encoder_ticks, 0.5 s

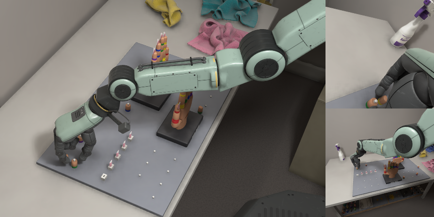R joints -12 38 41 9 -43 -14, 780 196 48, 0 0 -100, 93 37 0, 11, tips 19 35 148, 21 77 150, 8 52 90, -13 49 80. Torso joints 660. Base. Camera 523 1120 1154, 3 -73 -69, -98 -14 10
1906,2482,2515,2145,1557,1892,11,19,35,148,21,77,150,8,52,90,-13,49,80,660,0,0,2048

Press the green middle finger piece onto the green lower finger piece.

1906,2494,2467,2151,1594,1883,0,19,42,148,22,67,150,8,52,89,-13,48,80,660,0,0,2048
